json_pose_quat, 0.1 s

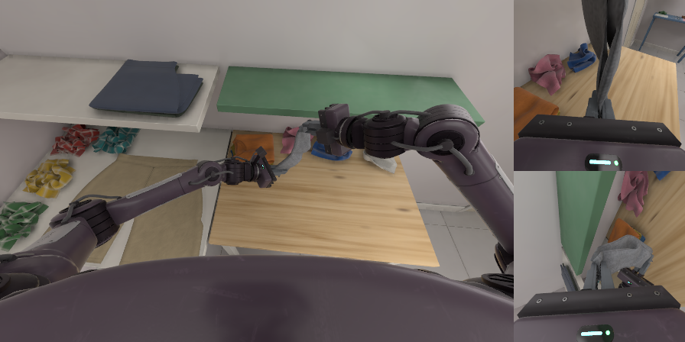R 504 -144 375, 68 45 -58, -48 -32 -82, 6. L 495 -97 164, 33 -82 -47, -93 -37 0, 4. Base. Head 0 58. Camera 124 -1 757, 53 0 -85, 0 -100 0
{"right": {"position": [0.504, -0.144, 0.375], "rotation": [0.405, -0.783, 0.419, -0.219], "gripper": 0.006}, "left": {"position": [0.495, -0.097, 0.164], "rotation": [0.287, 0.710, -0.482, 0.426], "gripper": 0.004}, "base": [0.000, 0.000, 0.000], "head": [-0.001, 1.013]}

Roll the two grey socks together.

{"right": {"position": [0.504, -0.145, 0.376], "rotation": [0.403, -0.780, 0.424, -0.221], "gripper": 0.007}, "left": {"position": [0.495, -0.099, 0.164], "rotation": [0.292, 0.709, -0.478, 0.427], "gripper": 0.000}}
